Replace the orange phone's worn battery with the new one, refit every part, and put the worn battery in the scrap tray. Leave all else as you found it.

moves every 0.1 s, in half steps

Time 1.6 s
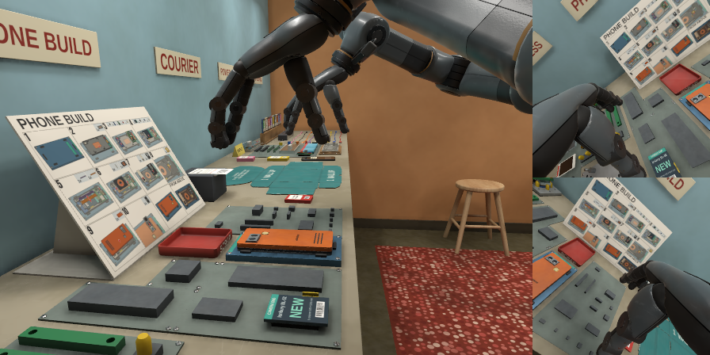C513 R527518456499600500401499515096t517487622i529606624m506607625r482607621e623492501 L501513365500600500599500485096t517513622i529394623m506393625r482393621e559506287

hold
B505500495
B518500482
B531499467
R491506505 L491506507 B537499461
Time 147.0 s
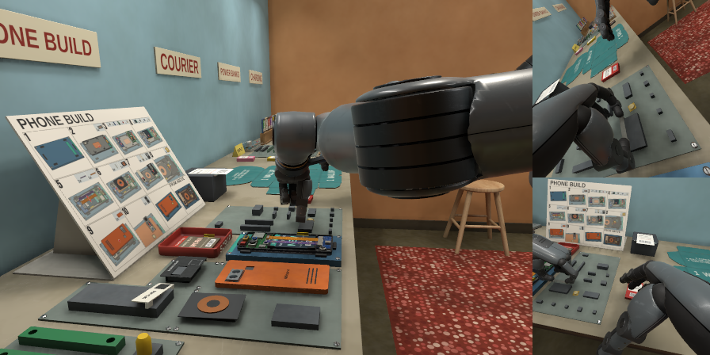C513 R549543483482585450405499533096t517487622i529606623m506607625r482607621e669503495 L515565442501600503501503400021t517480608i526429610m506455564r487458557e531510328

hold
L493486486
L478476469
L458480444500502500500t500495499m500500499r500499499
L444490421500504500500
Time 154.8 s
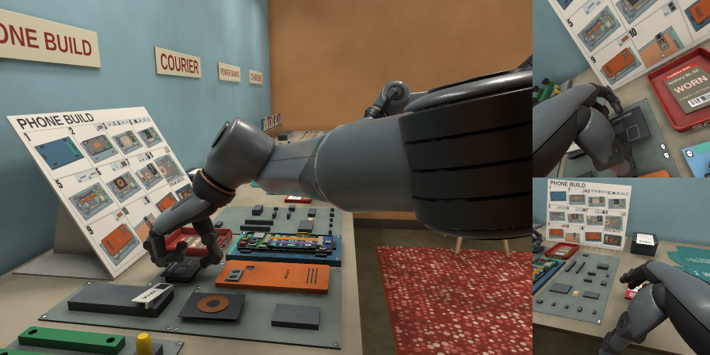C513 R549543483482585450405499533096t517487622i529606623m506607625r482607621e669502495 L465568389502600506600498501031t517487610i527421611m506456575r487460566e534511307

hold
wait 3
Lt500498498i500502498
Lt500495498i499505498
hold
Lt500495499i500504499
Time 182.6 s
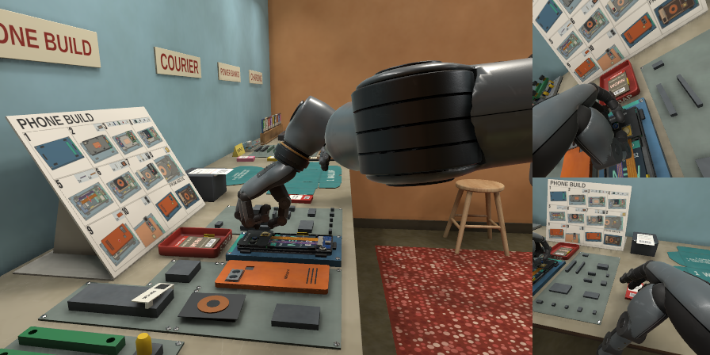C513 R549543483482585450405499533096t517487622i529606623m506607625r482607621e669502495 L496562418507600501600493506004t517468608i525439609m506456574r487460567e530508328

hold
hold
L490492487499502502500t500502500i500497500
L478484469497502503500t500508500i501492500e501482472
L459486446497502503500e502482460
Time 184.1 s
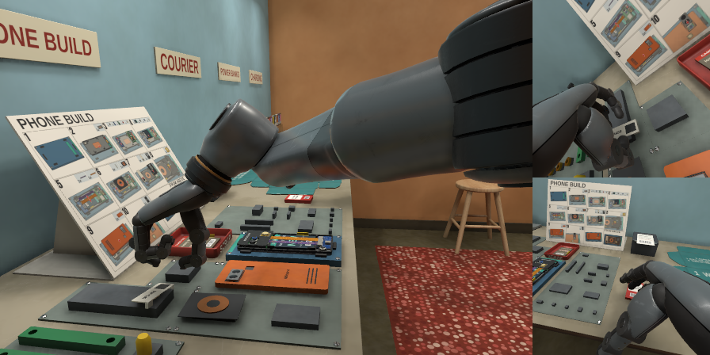C513 R549543483482585450405499533096t517487622i529606623m506607625r482607621e669502495 L462561371495599489600505496016t517476608i526431609m506456574r487460567e537502299

L478528469
L490518487499500502500
L497506497
hold
hold
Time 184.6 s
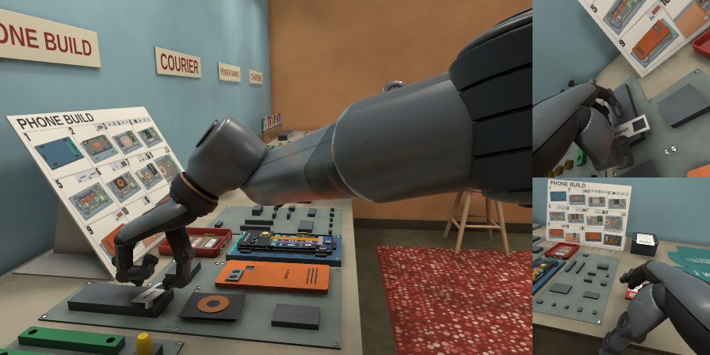C513 R549543483482585450405499533096t517487622i529606623m506607625r482607621e669502495 L458564367494599488600506496016t517476608i526431609m506456574r487460567e537503297

L500506500
L500512500
L500514500
L500512500
hold
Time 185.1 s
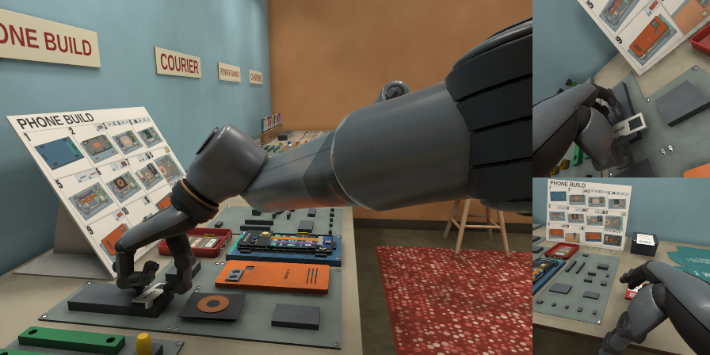C513 R549543483482585450405499533096t517487622i529606623m506607625r482607621e669502495 L458567367494599488600506496016t517476608i526431609m506456574r487460567e537505298

hold
hold
Lt500494500i500506500
Lt500489500i499512500
Lt500489500
L500502500t500499500i500501499
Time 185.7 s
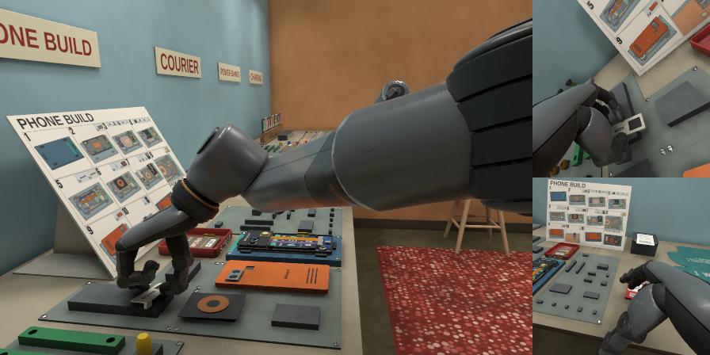C513 R549543483482585450405499533096t517487622i529606623m506607625r482607621e669502495 L458566368494599488600506496007t517470609i525438611m506456574r487460567e537505298

Lt501500498i500503497m500500499r500500499
Lm500500498r500500497
Lm500500497
Li500502499m500500497r500500497
hold
R500500500
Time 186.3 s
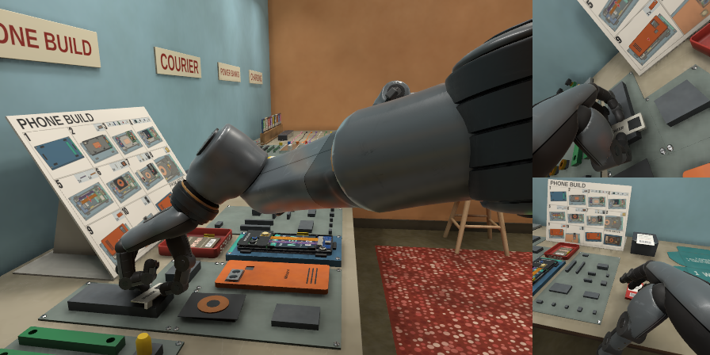C513 R549543483482585450405499533096t517487622i529606623m506607625r482607621e669502495 L458567367494599488600506496008t517471607i525438609m506456571r487460563e537505298

L500500500
L500496500
L500488500
L500478500
L500480500
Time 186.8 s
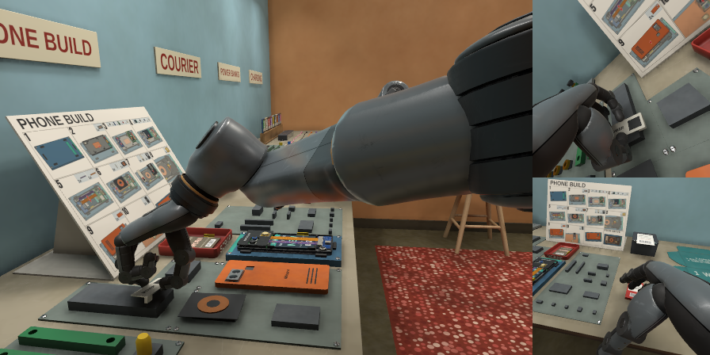C513 R549543483482585450405499533096t517487622i529606623m506607625r482607621e669502495 L458564367494599488600506496008t517471607i525438609m506456571r487460563e537504297

hold
L500496500
L500498500
hold
L508496506
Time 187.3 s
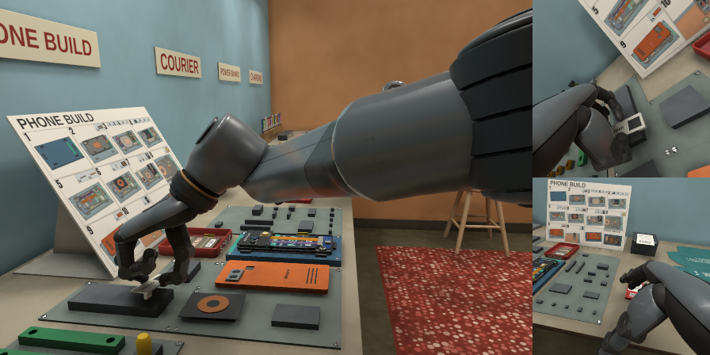C513 R549543483482585450405499533096t517487622i529606623m506607625r482607621e669502495 L458563367494599488600506496008t517471607i525438609m506456571r487460563e537503297

L521486513
L543482527503500499500e500488496
L567486543505500498500e500486496
L583492552507500499500
L589494557507500499500
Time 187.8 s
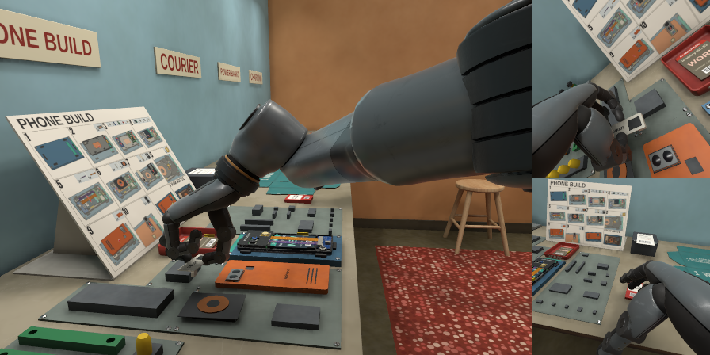C513 R549543483482585450405499533096t517487622i529606623m506607625r482607621e669502495 L474560378494600492600505496008t517471607i525438609m506456571r487460563e538501296

L589498557505498498500
L590500559505498498500
L592500560507500499500
L593500558508500497500e488510528
L591500557508498497500e484506539
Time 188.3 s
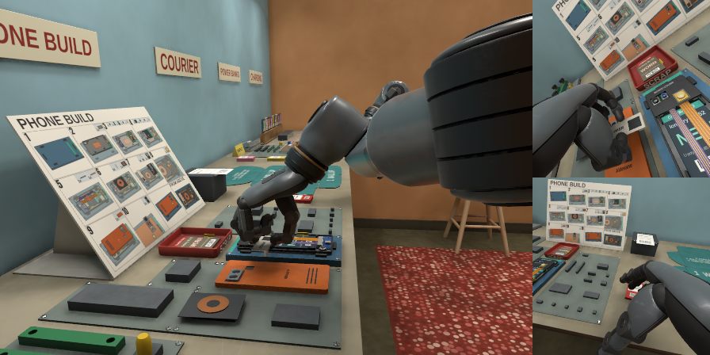C513 R549543483482585450405499533096t517487622i529606623m506607625r482607621e669502495 L499560394496600499600504498008t517471607i525438609m506456571r487460563e536504301

L590502559505498498500
L588506558505500498500
L585504557507500499500
L572510545505500498500
L550514530
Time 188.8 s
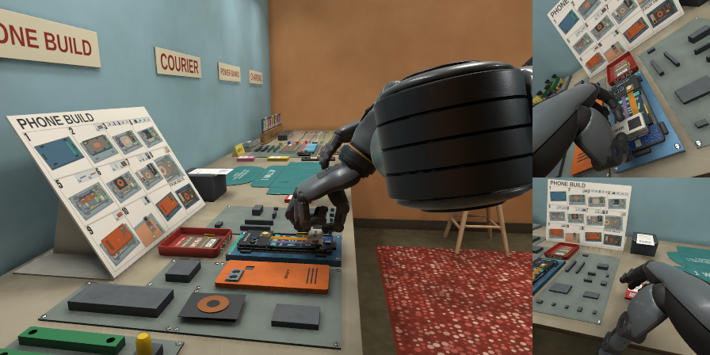C513 R549543483482585450405499533096t517487622i529606623m506607625r482607621e669503495 L521562408497600504600503498008t517471607i525438609m506456571r487460563e532509314

L527512518503500499500
L510506506
L502502501
hold
hold
L500504500499498497500
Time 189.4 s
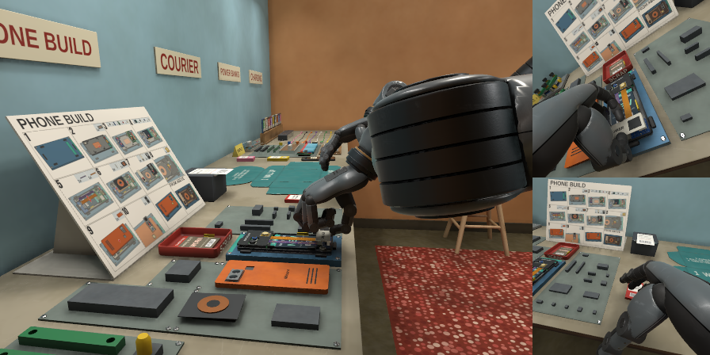C513 R549543483482585450405499533096t517487622i529606623m506607625r482607621e669503495 L523563409497600505600503499008t517471607i525438609m506456571r487460563e532511317

L500510500
L500512500
L500510500
L500510500
L501512498
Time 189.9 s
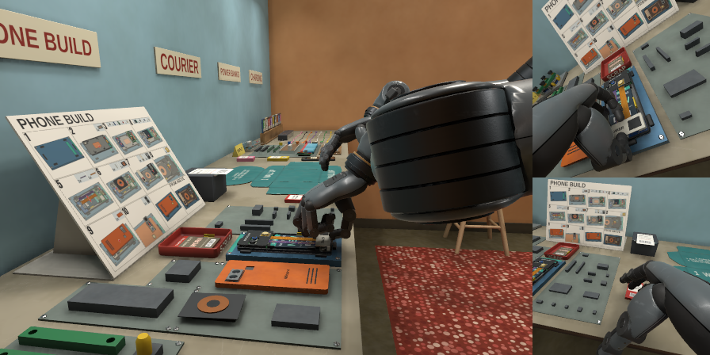C513 R549543483482585450405499533096t517487622i529606623m506607625r482607621e669503495 L523566409498600504600502500008t517471607i525438609m506456571r487460563e532512317

L501514498
L500516500
L500522500
L500526500
L498526499
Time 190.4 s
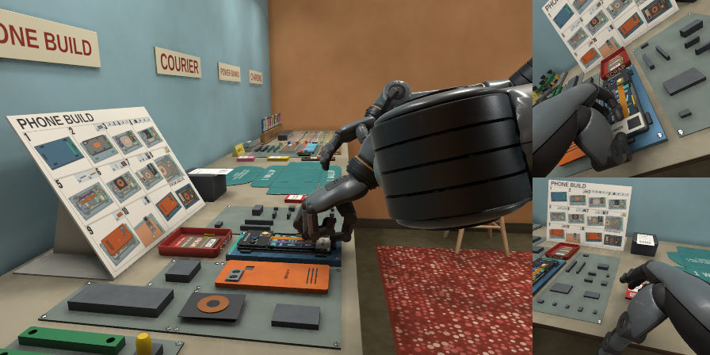C513 R549543483482585450405499533096t517487622i529606623m506607625r482607621e669503495 L523567409497600505600503500008t517471606i525437608m506456571r487460563e532513317

L498522499
L498510499497498497500
L498498499
L498496499
hold
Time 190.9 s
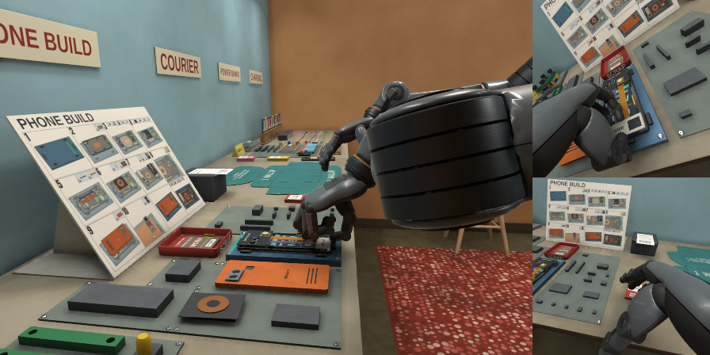C513 R549543483482585450405499533096t517487622i529606623m506607625r482607621e669503495 L523566409498600504600501500008t517471607i525438609m506456571r487460563e532513318

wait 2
Lm500500499r500499499
Li500501500r500500499
Lt500501500i500499500m500500501r500501500
Lt500502500i500498500m500500501r500501501
Lt500503500i500497500
Lt500503500i500496500
Lt500504500i500495500
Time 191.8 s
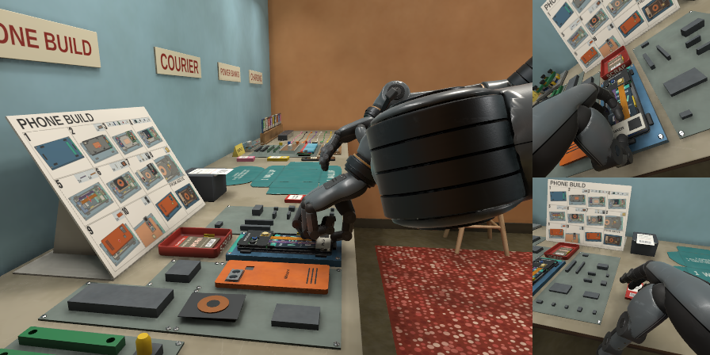C513 R549543483482585450405499533096t517487622i529606623m506607625r482607621e669503495 L523566409498600504600502500012t517474607i526435609m506456571r487460563e532513318

Lt500502500m500500502r500500502
Li500497500m500500503r500500503
Lm500500503
Lm500500502
Lr500500501
L500498500m500500501
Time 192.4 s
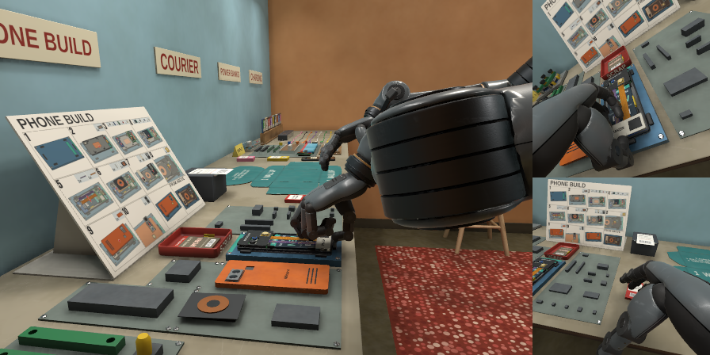C513 R549543483482585450405499533096t517487622i529606623m506607625r482607621e669503495 L523566409498600504600502500016t517476607i526431609m506456574r487460566e532513318

L500486500
L500476500
L502482501e497482501
Le498490504
hold
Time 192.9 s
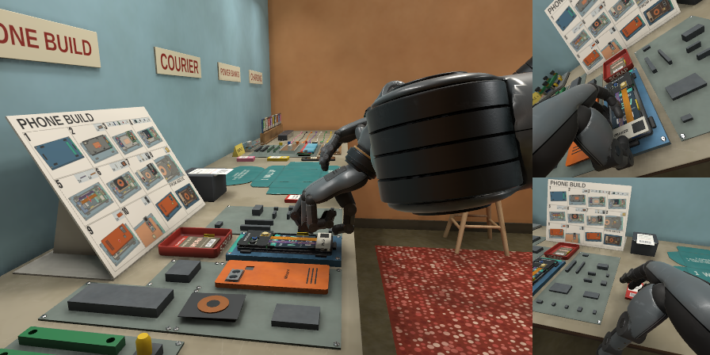C513 R549543483482585450405499533096t517487622i529606623m506607625r482607621e669503495 L523563409498600504600502500016t517476607i526431609m506456575r487460566e531511318

hold
L486490486t500504500i500497500
L474484470t500509501i501492500
L454486449498500499500
L439492433498498499500
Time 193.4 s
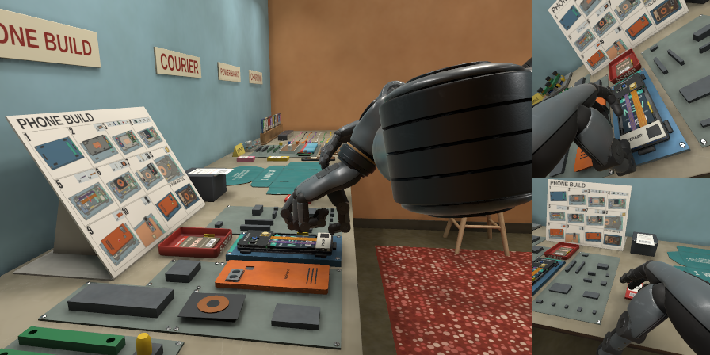C513 R549543483482585450405499533096t517487622i529606623m506607625r482607621e669503495 L518561403499600503600501500026t517483608i527424609m506456575r487460566e533509311

L430494423498498499500e524480428
L427498420498498499500e529474425
L427498420498498499500
L425500419498498499500
L425502419498498499500
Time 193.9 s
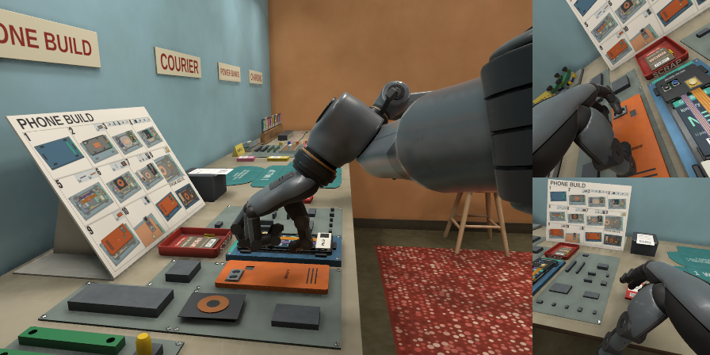C513 R549543483482585450405499533096t517487622i529606623m506607625r482607621e669503495 L498560382500600502600500502029t517485608i527423609m506456575r487460566e540504292

L427506420498496499500
L430510423496496498500
L436514430e520488472
L453522450
L473526471
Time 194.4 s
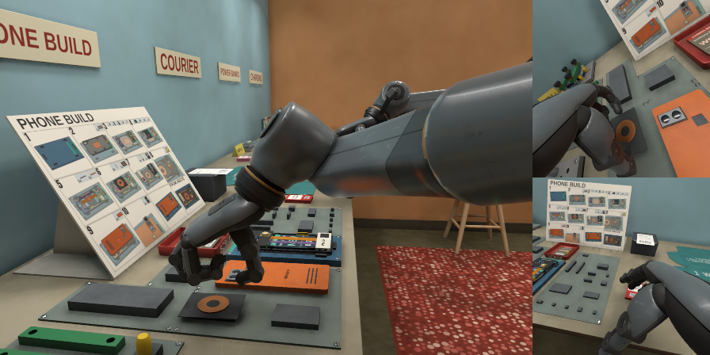C513 R549543483482585450405499533096t517487622i529606623m506607625r482607621e669503495 L481563363501600500600499504029t517485608i527423609m506456575r487460566e546502283

L489520489
hold
L502500501
hold
hold
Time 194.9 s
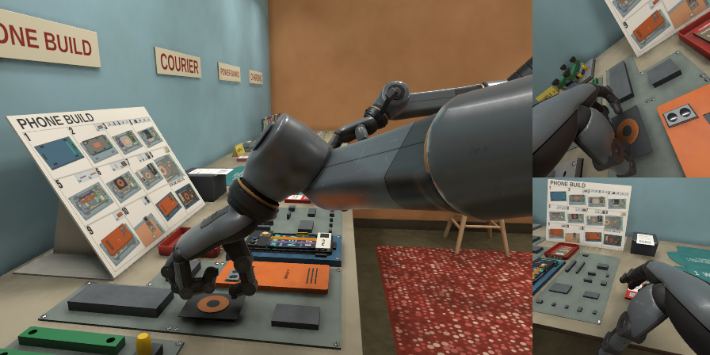C513 R549543483482585450405499533096t517487622i529606623m506607625r482607621e669503495 L479566362500600500600500504029t517485608i527423609m506456575r487460566e547503283

hold
L500508500
L502514501
L502514501501498498500
L500510500
L498506499500500500500
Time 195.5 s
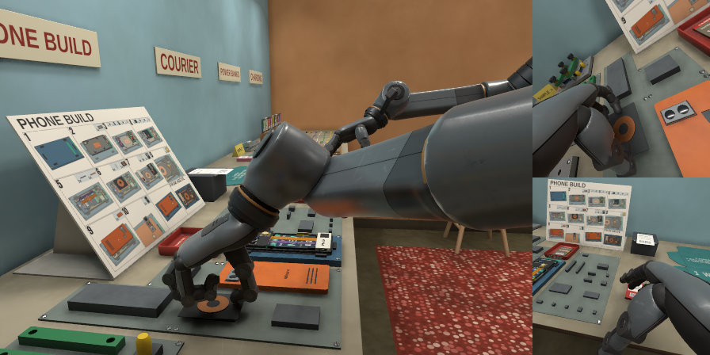C513 R549543483482585450405499533096t517487622i529606623m506607625r482607621e669503495 L480568362501600500600499505029t517485608i527423609m506456575r487460566e546504283

hold
hold
Lt501497499i500502500
Lt500495499i499505500
Lt500495500
Lt500496500i500505500
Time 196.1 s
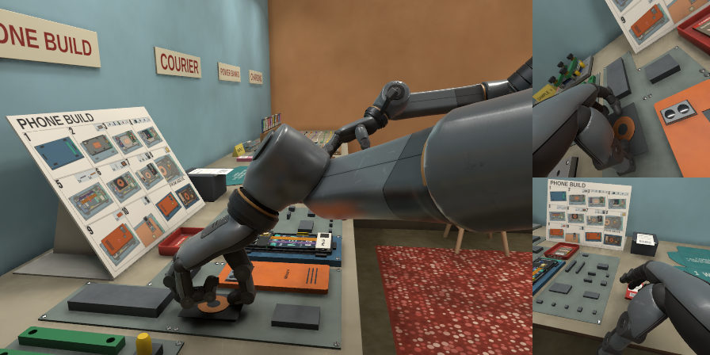C513 R549543483482585450405499533096t517487622i529606623m506607625r482607621e669503495 L479569362501600500600499505023t517481607i526427609m506456575r487460566e546504283

Lt500497500i499505500
Lt500499500i500501500
Li500502499m500500499
Lt501496499i500505498m500500497r500500498
Lt501494498i500507497r500500497
Lm500500497
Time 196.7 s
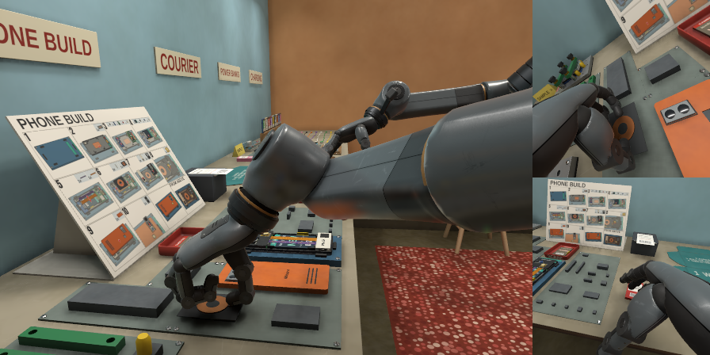C513 R549543483482585450405499533096t517487622i529606623m506607625r482607621e669503495 L480569362501600500600499505021t517480608i526429609m506456572r487460565e546504283

Lt501492498i499509497m500500497r500500497
Lm500500497r500500497
Lm500500497r500500497
L500496500m500500497r500500497
L500490500
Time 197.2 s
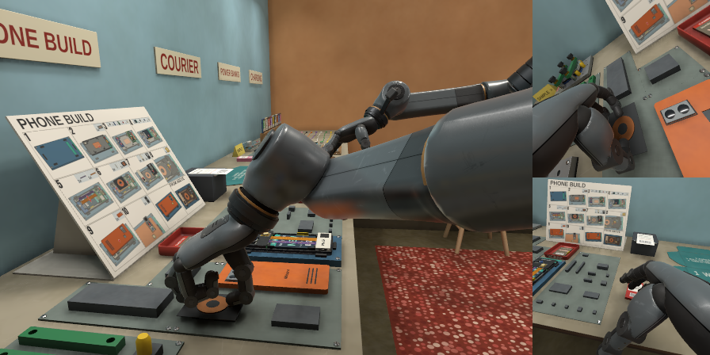C513 R549543483482585450405499533096t517487622i529606623m506607625r482607621e669503495 L480568362501600500600499505021t516480608i526429609m506456568r487460560e546504283

L500482500m500500497r500499498
L502480501
L502486501
Lm500499498r500499499
hold
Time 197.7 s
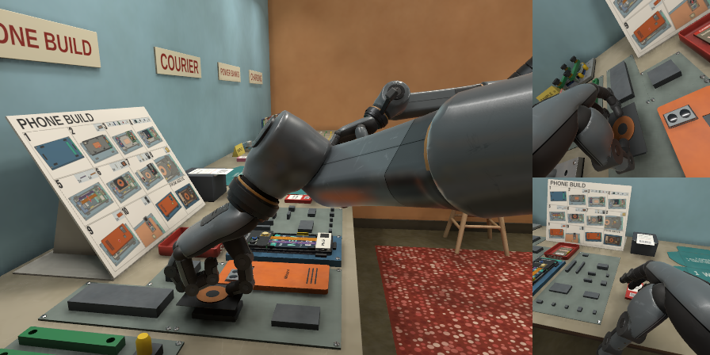C513 R549543483482585450405499533096t517487622i529606623m506607625r482607621e669503495 L480565362501600500600499505021t516480608i526429609m506456564r487459558e547502283

hold
L506490511r500499499
L514478523
L528478546
L539484568e472504536
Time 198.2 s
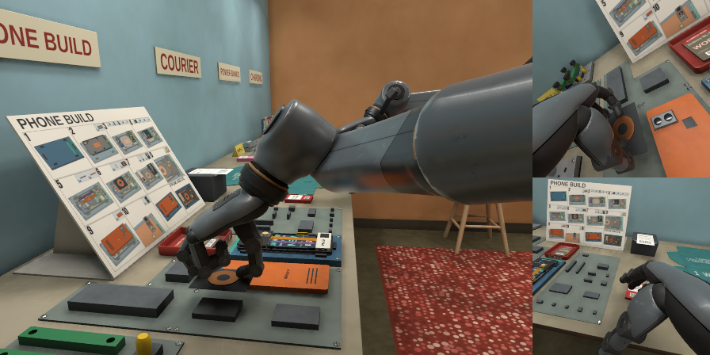C513 R549543483482585450405499533096t517487622i529606623m506607625r482607621e669503495 L484561369501600500600499505021t516480608i526429609m506455564r486458557e545502285

L547490580e467504547
L552494584e464508556
L553498587e465516563
L551500586e469516565
L550502583e471516570
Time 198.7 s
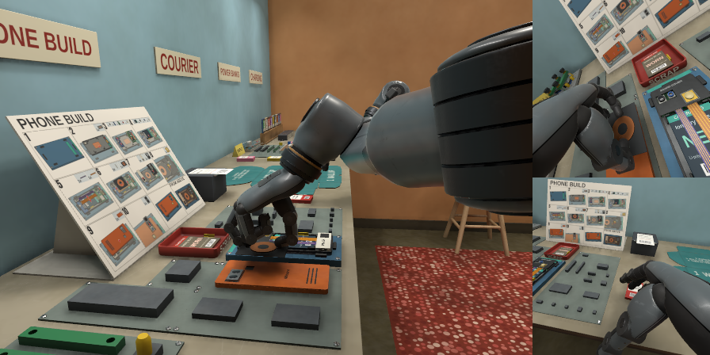C513 R549543483482585450405499533096t517487622i529606623m506607625r482607621e669502495 L498561392501600500600499505021t516480608i526429609m506455564r486458557e536505300

L550502583500502500500e475510572
L549502581
L545506575
L533512555
L521514533
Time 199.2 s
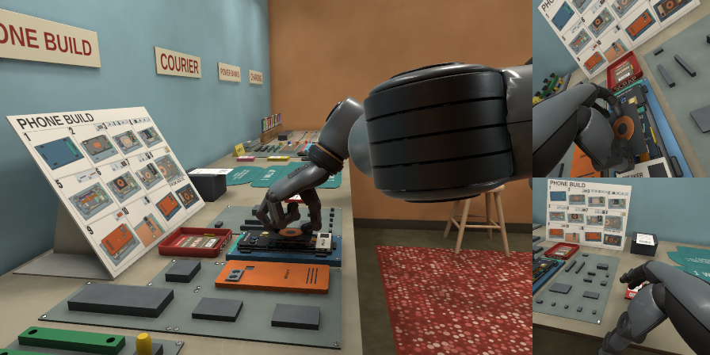C513 R549543483482585450405499533096t517487622i529606623m506607625r482607621e669503495 L509562411501600500600499504021t516480608i526429609m506455564r486458557e531509319

L509510515
hold
hold
hold
L500506500503502499500
L500510500
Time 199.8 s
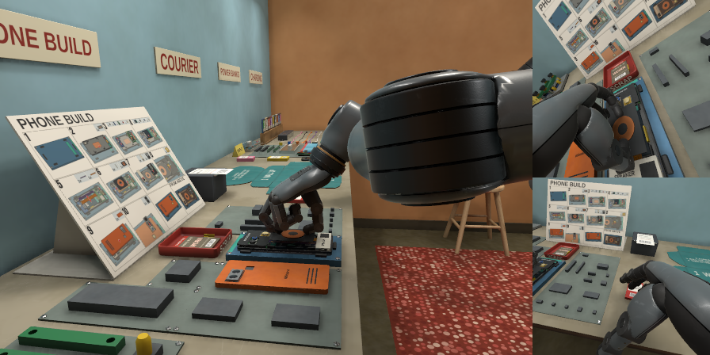C513 R549543483482585450405499533096t517487622i529606623m506607625r482607621e669503495 L509564412501600501600499503021t516480608i526429609m506455564r486458557e531510321

L501512498
L501512498
L500512500
L500512500
L500512500
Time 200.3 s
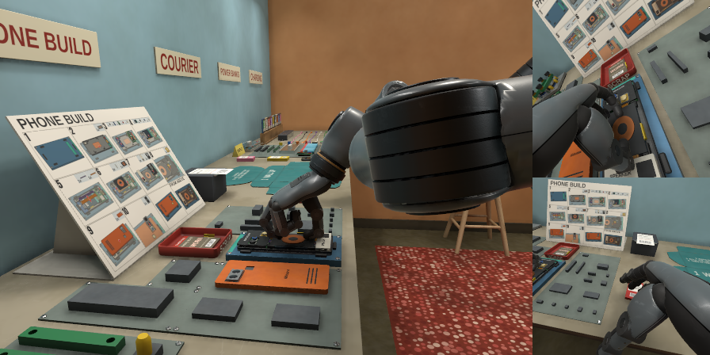C513 R549543483482585450405499533096t517487622i529606623m506607625r482607621e669503495 L509566412501600501600499503021t516480608i526429609m506455564r486458557e531512320

L500510500
L500506500t503492498
L500502500
L500500500
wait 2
Lt502496499i500504499
Lt499500500i500501500
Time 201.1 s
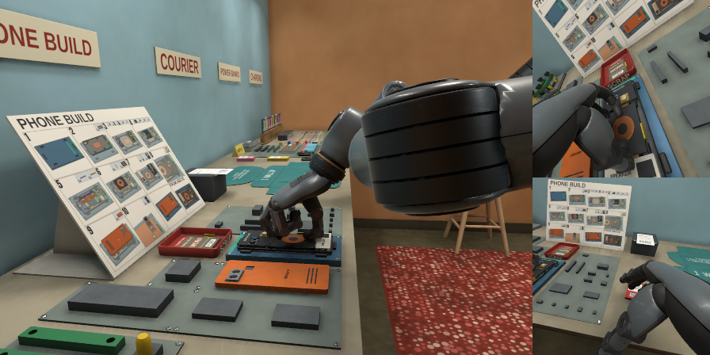C513 R549543483482585450405499533096t517487622i529606623m506607625r482607621e669503495 L509566412502600501600498503021t516480608i526429609m506455564r486458557e531512320

Lt500501500i500499500
Lt500502500i500498500
Lt500503500i500497500
Lt500502500
Li500498500
Li500498500
hold
L499496497
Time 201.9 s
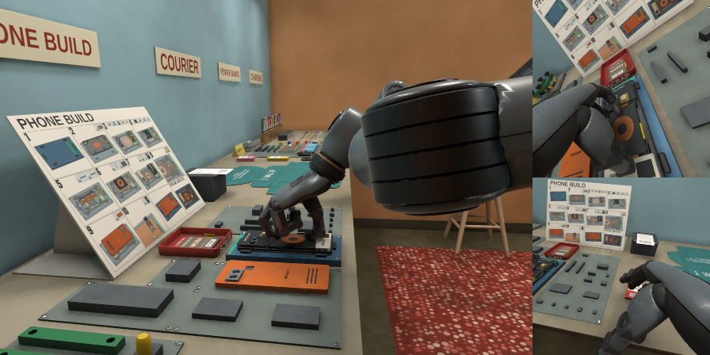C513 R549543483482585450405499533096t517487622i529606623m506607625r482607621e669503495 L510566412502600501600498503026t516483608i527425609m506455564r486458557e531512320

L499490497
L500480500m500501503r500501503e498482499
L500482500t501500500m500500506r500501505e498486504
L500490500m500500506r500501505e499494502
Lm500500506r500501506
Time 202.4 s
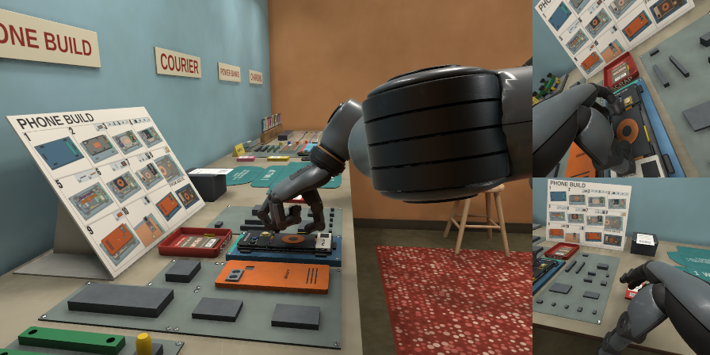C513 R549543483482585450405499533096t517487622i529606623m506607625r482607621e669503495 L509563412502600501600498503026t517483608i527425609m506456569r487459562e531509320

Lm500500505r500501505
Lm500501504
L501496498500504500500t500505503i500494504r500500502
L498488495500510500500t500511510i501489511
L496486490500518500500t500513514i501487515m500500501
